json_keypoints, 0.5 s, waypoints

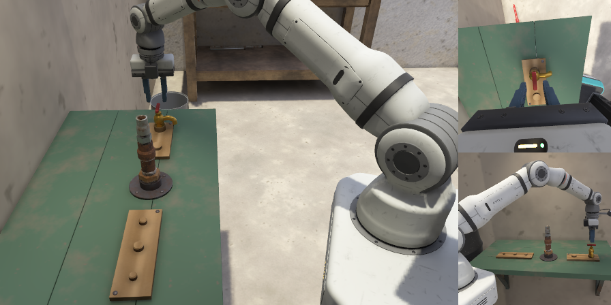R 687 -330 120, 0 -1 -100, -94 -33 0, 34. Base. Camera 211 578 647, 22 -78 -58, -96 -28 1
{"arm": {"points": [686.5, -329.0, 240.2, 712.1, -320.8, 120.2, 661.2, -338.7, 120.2]}, "base": [0.0, 0.0, 0.000]}

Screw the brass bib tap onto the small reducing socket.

{"arm": {"points": [686.9, -328.1, 210.5, 712.7, -320.3, 90.5, 661.6, -337.6, 90.5]}, "base": [0.1, 0.0, 0.001]}
